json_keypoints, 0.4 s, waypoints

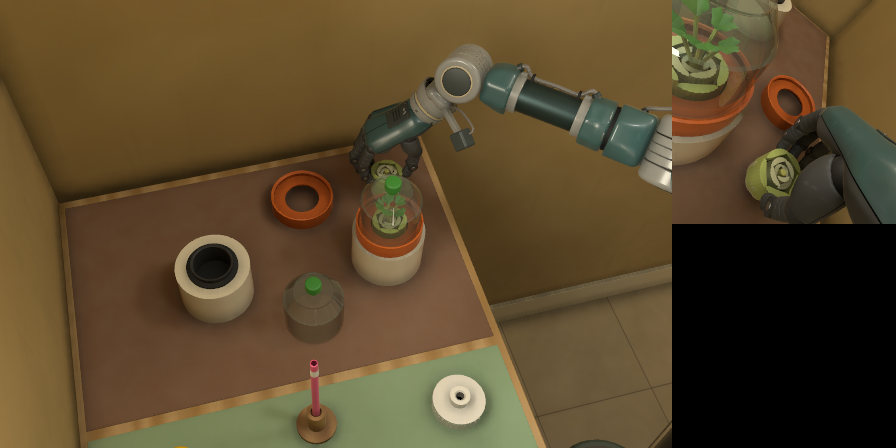R -95 -653 920, 0 1 -100, 62 -79 -1, 46, tips 15 16 124, 21 77 125, 4 77 125, -12 70 122, -27 72 109. Base. Camera 664 -286 2013, -48 -29 -83, -52 85 0
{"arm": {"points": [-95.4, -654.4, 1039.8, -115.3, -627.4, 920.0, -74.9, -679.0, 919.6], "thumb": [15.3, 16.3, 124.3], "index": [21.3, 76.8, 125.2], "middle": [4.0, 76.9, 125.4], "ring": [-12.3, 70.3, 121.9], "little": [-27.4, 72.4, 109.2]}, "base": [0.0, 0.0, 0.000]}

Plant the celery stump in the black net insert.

{"arm": {"points": [-83.9, -659.3, 1104.6, -98.7, -637.9, 984.8, -68.3, -678.3, 984.5], "thumb": [15.4, 27.7, 123.1], "index": [20.9, 70.1, 124.3], "middle": [4.5, 72.1, 124.4], "ring": [-12.4, 70.2, 121.9], "little": [-27.3, 72.2, 109.2]}, "base": [-0.1, -0.1, 0.000]}
